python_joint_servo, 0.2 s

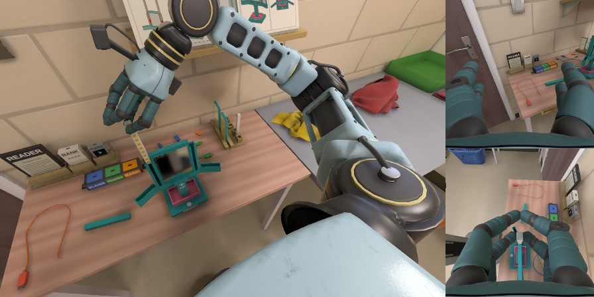R joints 77 53 -49 116 109 -75 76, 430 -64 370, 15 72 -68, 98 -20 0, 0, tips 19 -6 131, 19 7 131, -19 11 131, -19 -11 131. L joints -10 14 72 123 -73 94 -148, 336 425 294, 84 -54 -7, -54 -83 -16, 112, tips 19 66 131, 19 -66 131, -19 -66 131, -19 66 131. Torso joints 657. Base. Head -39 50. Camera 112 -48 594, 50 -41 -76, -63 -78 0
right.servo_j([1.347, 0.919, -0.859, 2.033, 1.896, -1.310, 1.324])
right.gripper.move(0.000)
right.move_thumb(0.019, -0.006, 0.131)
right.move_index(0.019, 0.007, 0.131)
right.move_middle(-0.019, 0.011, 0.131)
right.move_ring(-0.019, -0.011, 0.131)
left.servo_j([-0.180, 0.241, 1.259, 2.150, -1.272, 1.642, -2.577])
left.gripper.move(0.112)
left.move_thumb(0.019, 0.066, 0.131)
left.move_index(0.019, -0.066, 0.131)
left.move_middle(-0.019, -0.066, 0.131)
left.move_ring(-0.019, 0.066, 0.131)
torso.move(0.657)
base.move(0.000, 0.000, 0.000)
head.move(-0.682, 0.866)

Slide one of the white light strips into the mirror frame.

right.servo_j([1.306, 0.939, -0.869, 2.060, 1.876, -1.278, 1.308])
right.move_thumb(0.019, -0.003, 0.130)
right.move_index(0.019, 0.004, 0.129)
right.move_middle(-0.019, 0.005, 0.129)
right.move_ring(-0.019, -0.005, 0.129)
